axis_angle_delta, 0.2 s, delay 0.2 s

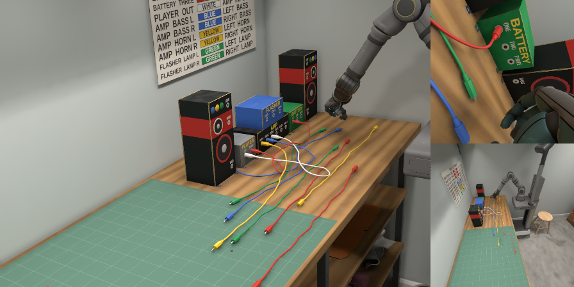R 500 -167 51, -15 -49 -86, 94 -34 3, 11, tips 15 23 91, 14 56 92, 5 36 62. Base. Camera -171 1541 664, 55 -76 -35, -83 -56 -7

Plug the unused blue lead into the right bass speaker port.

position: 0.0 0.5 -2.4; rotation: 0.00 0.01 1.00 1.9; gripper: 1.1; thumb: 0.0 0.0 0.0; index: 0.0 0.0 0.0; middle: 0.0 0.0 0.0
